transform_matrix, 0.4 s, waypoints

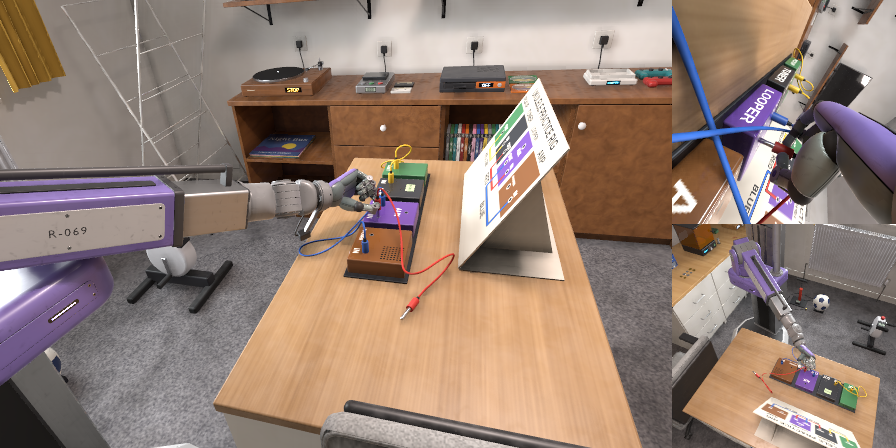R 426 663 77, 92 25 -30, -26 97 2, 0, tips 18 36 105, 19 58 104, 7 32 69, -8 29 63, -17 31 56. Base. Camera 718 -96 550, -40 74 -54, 90 43 -9
matrix: -0.298 -0.260 0.919 0.426 -0.057 0.965 0.255 0.663 -0.953 0.024 -0.302 0.077; gripper: 0.000; thumb: 0.018 0.036 0.105; index: 0.019 0.058 0.104; middle: 0.007 0.032 0.069; ring: -0.008 0.029 0.063; little: -0.017 0.031 0.056
base: 0.000 0.000 0.000

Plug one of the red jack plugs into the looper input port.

matrix: -0.297 -0.259 0.919 0.425 -0.081 0.966 0.247 0.661 -0.951 -0.001 -0.308 0.058; thumb: 0.019 0.051 0.096; index: 0.022 0.044 0.094; middle: 0.007 0.032 0.070
